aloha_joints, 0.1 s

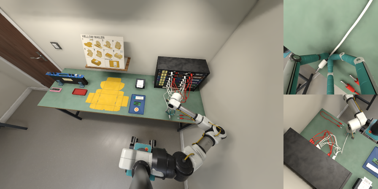R joints 66 54 -75 119 79 -98 135, 471 -247 834, -15 -6 -99, 30 -95 2, 0, tips 0 -11 199, 2 2 200, -4 1 201. Torso joints 350. Base. Camera 76 3 1860, 50 8 -86, 16 -99 0
[1.147, 0.943, -1.316, 2.069, 1.374, -1.712, 2.363, 0.00, 0.000, -0.011, 0.199, 0.002, 0.002, 0.200, -0.004, 0.001, 0.201, 0.350, 0.000, 0.000, 0.000]

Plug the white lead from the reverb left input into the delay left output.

[1.190, 0.994, -1.282, 2.128, 1.373, -1.708, 2.181, 0.20, 0.000, 0.009, 0.192, -0.022, -0.013, 0.188, 0.023, -0.014, 0.187, 0.350, 0.000, 0.000, 0.000]
